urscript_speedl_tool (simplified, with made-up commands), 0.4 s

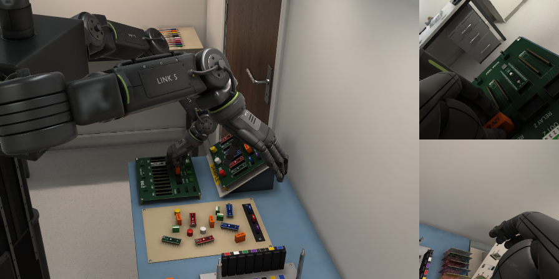R 96 517 727, 0 100 0, 97 0 -24, 81, tips 13 -10 103, 18 89 104, 3 90 105, -11 90 102, -24 88 86. L -79 967 1347, 0 100 0, 99 0 16, 9, tips 13 -28 105, 20 -50 106, 6 -49 106, -8 -34 50, -18 -34 45. Base. Camera 1020, 2 54 84, 100 -3 0

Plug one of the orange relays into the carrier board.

right: speedl(in_tool([0.000, 0.000, 0.000, 0.00, 0.00, 0.00]), a=5)
right: rq_move(0)
right: set_thumb([0.000, 0.000, 0.000])
right: set_index([0.000, 0.000, 0.000])
right: set_middle([0.000, 0.000, 0.000])
right: set_ring([0.000, 0.000, 0.000])
right: set_little([0.000, 0.000, 0.000])
left: speedl(in_tool([0.001, 0.000, 0.019, 0.00, 0.00, 0.00]), a=5)
left: rq_move(255)
left: set_thumb([0.005, -0.033, -0.020])
left: set_index([-0.003, 0.015, -0.007])
left: set_middle([0.000, 0.018, -0.010])
left: set_ring([0.000, -0.005, -0.007])
left: set_little([-0.001, -0.002, -0.002])
set_base([0.000, 0.000, 0.000])
